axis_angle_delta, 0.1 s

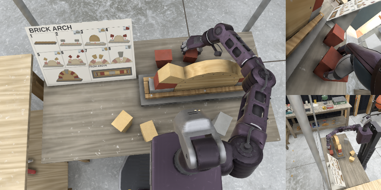R 573 -108 820, 0 0 -100, 9 100 0, 49, tips 14 9 105, 17 71 106, 3 71 105, -11 71 102, -23 74 92. Base. Camera 6 105 1873, 32 1 -95, 2 -100 0

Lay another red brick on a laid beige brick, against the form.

position: 0.0 0.0 0.0; rotation: 0.61 0.12 -0.79 0.1; gripper: 3.4; thumb: 0.2 4.2 -1.5; index: -0.1 -2.5 -0.5; middle: 0.1 -1.6 -0.3; ring: 0.1 -0.7 -0.1; little: 0.0 -0.2 0.0
base: 0.0 0.0 0.0
